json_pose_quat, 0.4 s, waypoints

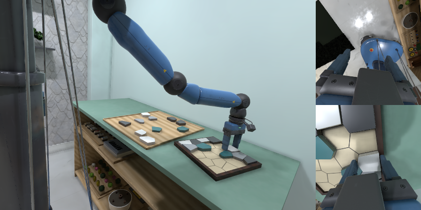R 131 -798 798, 0 0 -100, 39 -92 0, 63. L 321 225 817, 0 0 -100, 0 -100 0, 94. Base. Camera -563 -367 1133, 97 -8 -23, -6 -99 11
{"right": {"position": [0.131, -0.798, 0.798], "rotation": [0.001, -0.980, -0.198, -0.002], "gripper": 0.063}, "left": {"position": [0.321, 0.225, 0.817], "rotation": [0.000, -1.000, 0.000, 0.000], "gripper": 0.094}, "base": [0.000, 0.000, 0.000]}

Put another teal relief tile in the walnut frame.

{"right": {"position": [0.132, -0.796, 0.807]}, "left": {"position": [0.322, 0.225, 0.817]}}
